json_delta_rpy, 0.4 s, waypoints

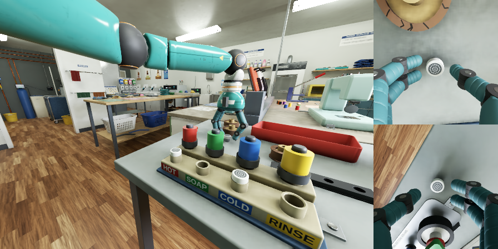R 399 -177 68, 1 0 -100, 66 75 1, 40, tips 0 -29 146, 12 28 147, -12 28 146. L 566 274 29, 0 -1 -100, 3 -100 1, 37, tips 0 28 145, 12 -26 146, -12 -27 146. Base. Camera 172 68 187, 66 70 -28, 73 -68 0

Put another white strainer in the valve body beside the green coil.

{"right": {"position": {"x": -0.4, "y": -0.1, "z": -0.2}, "thumb": {"thumb_x": 0.0, "thumb_y": -0.3, "thumb_z": 0.1}, "index": {"index_x": 0.0, "index_y": -0.1, "index_z": 0.1}, "middle": {"middle_x": 0.0, "middle_y": -0.8, "middle_z": -0.1}}, "left": {"position": {"x": 0.9, "y": -0.5, "z": -3.8}, "rotation": {"roll": 0.0, "pitch": -0.1, "yaw": -0.3}, "grip": 0.15, "thumb": {"thumb_x": 0.0, "thumb_y": -7.4, "thumb_z": -1.7}, "index": {"index_x": 0.0, "index_y": 6.5, "index_z": -1.2}, "middle": {"middle_x": 0.0, "middle_y": 6.7, "middle_z": -1.1}}, "base": {"forward": 0.0, "left": 0.2, "turn_left": 0.0}}
